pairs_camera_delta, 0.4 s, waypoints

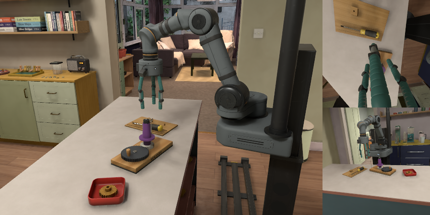R -40 -13 1142, 2 95 32, 92 -14 35, 74. Base. Camera 520, -2 -94 -33

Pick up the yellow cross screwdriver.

position x=+9 y=+43 z=+79 rotation rx=-0.4 ry=-24.1 rz=-8.2 | base forward=+0 left=+0 turn_left=+0.0
